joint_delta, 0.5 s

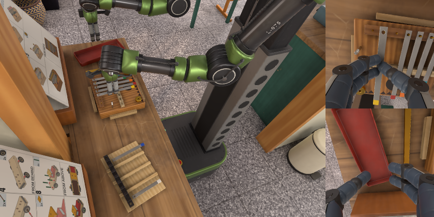R joints 7 10 91 -40 -94 -103, 526 -345 146, -1 0 -100, -1 100 0, 28, tips 0 -23 145, 12 22 147, -12 22 147. L joints -23 15 78 37 -76 111, 524 -35 108, 0 0 -100, 3 -100 0, 0, tips 0 6 145, 12 -7 147, -12 -7 147. Torso joints 814. Base. Camera 618 556 808, -30 -51 -81, -92 36 12

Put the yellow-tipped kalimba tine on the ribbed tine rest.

R500500499500500500501t500500500i500500500m500501500 L657448537519447414500t500490495i500509496m500507497 B500500500
